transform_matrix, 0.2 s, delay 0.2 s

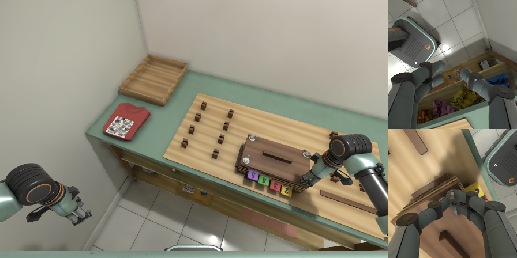R 394 -433 946, 0 0 -100, -65 76 0, 6, tips 0 -12 145, 12 9 146, -12 12 147. L 273 363 989, 0 0 -100, 79 61 0, 23, tips 0 21 146, 12 -19 147, -12 -20 147. Base. Head 0 54. Camera 125 0 1641, 58 0 -81, 0 -100 0
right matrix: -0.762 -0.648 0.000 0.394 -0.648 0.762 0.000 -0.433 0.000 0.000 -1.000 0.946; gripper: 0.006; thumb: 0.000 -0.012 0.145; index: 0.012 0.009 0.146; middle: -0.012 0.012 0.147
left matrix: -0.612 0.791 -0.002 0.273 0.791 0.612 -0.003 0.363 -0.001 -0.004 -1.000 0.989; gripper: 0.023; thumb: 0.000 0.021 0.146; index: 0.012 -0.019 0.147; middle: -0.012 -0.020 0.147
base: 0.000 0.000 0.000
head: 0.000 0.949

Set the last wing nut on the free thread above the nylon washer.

right matrix: -0.762 -0.648 0.000 0.394 -0.648 0.762 -0.001 -0.434 0.001 -0.001 -1.000 0.942; gripper: 0.008; thumb: 0.000 -0.013 0.145; index: 0.012 0.011 0.146; middle: -0.012 0.013 0.147
